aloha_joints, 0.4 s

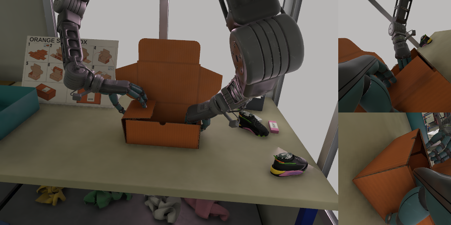R joints -6 45 -55 101 79 -48 -139, 177 -97 31, 29 44 -85, -83 56 1, 5, tips 15 30 125, 22 50 124, 4 51 124, -12 52 121. L joints -35 33 -80 94 -111 -66 103, -10 32 94, 52 -10 -85, -71 50 -50, 61, tips 15 -11 125, 21 -88 126, 4 -87 125, -13 -89 122. Torso joints 576. Base. Camera -333 -773 495, 45 78 -43, 87 -49 4
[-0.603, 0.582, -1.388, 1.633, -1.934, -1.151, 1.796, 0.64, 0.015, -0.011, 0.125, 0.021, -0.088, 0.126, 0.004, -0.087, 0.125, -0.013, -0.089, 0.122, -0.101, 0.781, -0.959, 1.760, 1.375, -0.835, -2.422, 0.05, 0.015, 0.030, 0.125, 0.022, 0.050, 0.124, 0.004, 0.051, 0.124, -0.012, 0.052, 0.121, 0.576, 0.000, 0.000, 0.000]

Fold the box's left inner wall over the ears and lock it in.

[-0.565, 0.586, -1.403, 1.615, -1.972, -1.152, 1.864, 0.77, 0.015, -0.002, 0.124, 0.021, -0.092, 0.125, 0.004, -0.090, 0.125, -0.013, -0.091, 0.122, -0.100, 0.781, -0.960, 1.759, 1.374, -0.834, -2.424, 0.00, 0.016, 0.044, 0.121, 0.020, 0.041, 0.121, 0.004, 0.051, 0.123, -0.012, 0.052, 0.121, 0.577, 0.000, 0.000, 0.000]
